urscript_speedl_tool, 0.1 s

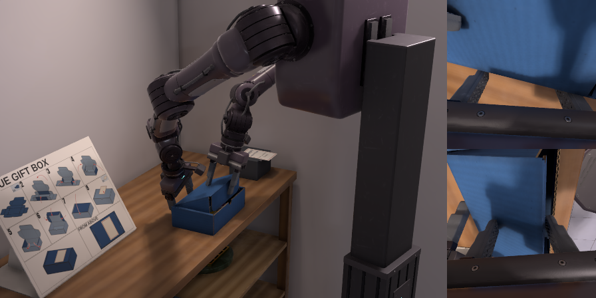R -11 743 1695, -26 96 -10, 88 19 -44, 63. L -123 799 1702, 15 94 31, -42 34 -84, 86. Base. Camera 1642, 0 35 94, 100 0 0

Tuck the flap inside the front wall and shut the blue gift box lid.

speedl(in_tool([0.008, 0.057, 0.026, -0.20, 0.02, 0.04]), a=5) # right
rq_move(36) # right
speedl(in_tool([0.000, -0.003, 0.002, 0.00, 0.00, 0.00]), a=5) # left
rq_move(55) # left
set_base([0.000, 0.000, 0.00])
